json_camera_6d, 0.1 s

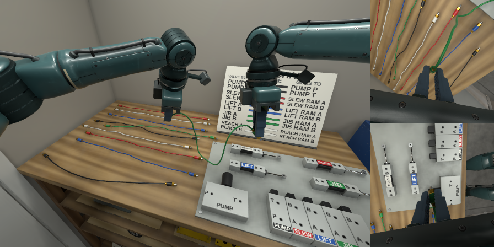R 192 19 421, 12 91 40, -13 41 -90, 11. L -53 -25 487, -18 61 77, 5 79 -61, 11. Base. Head 0 34. Camera 1349, 0 -83 -56
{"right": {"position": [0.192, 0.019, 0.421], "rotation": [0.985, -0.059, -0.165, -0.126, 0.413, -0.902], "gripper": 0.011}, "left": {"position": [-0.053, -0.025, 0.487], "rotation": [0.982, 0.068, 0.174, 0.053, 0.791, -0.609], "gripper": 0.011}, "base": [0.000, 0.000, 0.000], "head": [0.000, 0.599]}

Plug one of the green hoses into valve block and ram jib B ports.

{"right": {"position": [0.190, 0.018, 0.421], "rotation": [0.984, -0.062, -0.166, -0.127, 0.412, -0.902], "gripper": 0.000}, "left": {"position": [-0.055, -0.025, 0.488], "rotation": [0.983, 0.065, 0.171, 0.054, 0.791, -0.610], "gripper": 0.000}, "base": [-0.002, -0.005, -0.015], "head": [0.000, 0.599]}
